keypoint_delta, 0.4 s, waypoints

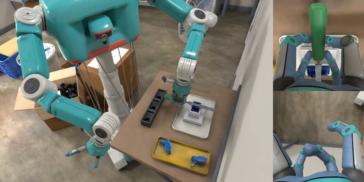R -239 692 316, -43 90 -7, 89 43 14, 72, tips 0 -102 102, 31 0 124, 0 -17 79, -32 0 123. L 138 723 612, -9 100 3, -34 -6 94, 33, tips 0 22 122, 24 0 122, 0 -24 122, -23 0 122. Base. Camera 813, -7 72 69, 99 10 0

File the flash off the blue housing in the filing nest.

R500500500496498500504502501t500501500i501500500m500500501r500500500 L484499506501501487491500515t500475485i462498472m503537474r536498475 B500500500
